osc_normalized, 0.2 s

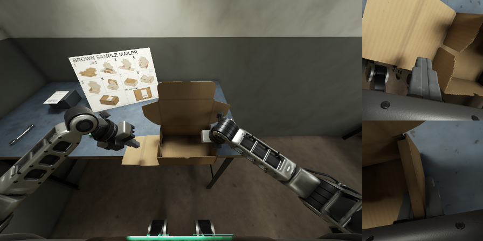R 424 -136 24, 39 1 -92, 1 -100 0, 9. L 363 179 95, 18 -38 -91, 20 -89 41, 0. Base. Head 0 49. Camera 118 0 518, 66 0 -75, 0 -100 0

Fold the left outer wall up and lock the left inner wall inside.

[0.000, 0.000, 0.000, 0.000, 0.000, 0.000, 1.00, -0.055, 0.153, -0.076, -0.210, 0.070, 0.073, 1.00, 0.000, 0.000, 0.000, 0.000, 0.000]
